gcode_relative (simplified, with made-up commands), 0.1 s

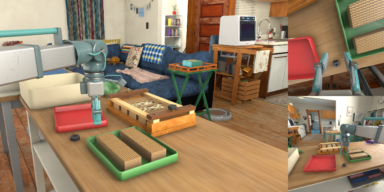R 647 266 873, 0 0 -100, -30 -96 0, 44. Camera 332 -503 1179, 53 80 -27, 83 -55 0

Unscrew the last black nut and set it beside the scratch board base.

G91 G1 X14.1 Y-5.7 Z4.2 A-0.4 B0.1 C-7.6 S44.5
